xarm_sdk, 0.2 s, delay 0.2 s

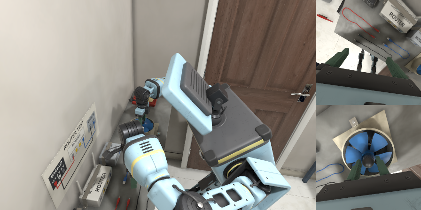R 357 -420 90, -1 1 -100, -53 -85 0, 42. L 468 85 264, 0 0 -100, 0 -100 0, 110. Base. Camera 504 604 946, -19 -80 -57, -98 20 5
right.set_servo_cartesian([356.6, -420.2, 90.2, -179.9, 0.5, -31.9])
right.set_gripper_position(327)
left.set_servo_cartesian([468.3, 85.3, 263.7, 180.0, 0.0, 0.1])
left.set_gripper_position(850)
base.move(0.0, 0.0, 0.0)

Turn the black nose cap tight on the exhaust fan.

right.set_servo_cartesian([356.6, -419.9, 90.3, -179.6, 0.3, 14.0])
right.set_gripper_position(157)
left.set_servo_cartesian([468.4, 85.6, 263.7, 180.0, 0.0, 0.1])
base.move(-0.1, -0.1, 0.0)
